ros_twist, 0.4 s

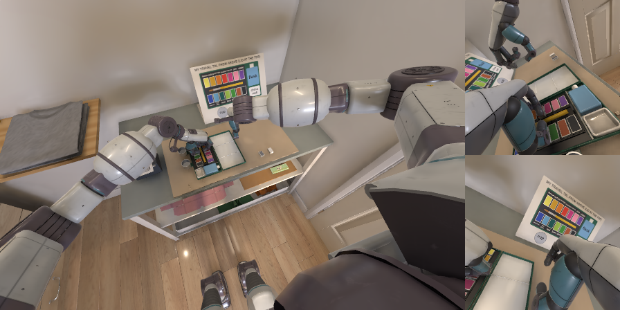R 633 -201 111, 0 -1 -100, 98 -18 0, 26, tips 24 26 133, 25 90 135, 9 55 92. L 615 -22 30, -1 0 -100, -20 98 0, 3, tips 24 -41 133, 27 -74 136, 9 -54 79. Camera 100 -22 733, 53 -17 -83, -31 -95 0

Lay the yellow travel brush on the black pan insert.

right_twist: {linear: {x: 0.000, y: 0.000, z: 0.000}, angular: {x: 0.00, y: 0.00, z: 0.00}}
right_gripper: {position: 0.026}
right_thumb: {thumb_x: 0.000, thumb_y: 0.000, thumb_z: 0.000}
right_index: {index_x: 0.000, index_y: 0.000, index_z: 0.000}
right_middle: {middle_x: 0.000, middle_y: 0.000, middle_z: 0.000}
left_twist: {linear: {x: -0.043, y: 0.105, z: 0.096}, angular: {x: 0.00, y: 0.00, z: 0.71}}
left_gripper: {position: 0.003}
left_thumb: {thumb_x: 0.000, thumb_y: 0.000, thumb_z: 0.000}
left_index: {index_x: 0.001, index_y: -0.003, index_z: 0.000}
left_middle: {middle_x: 0.000, middle_y: 0.001, middle_z: 0.026}
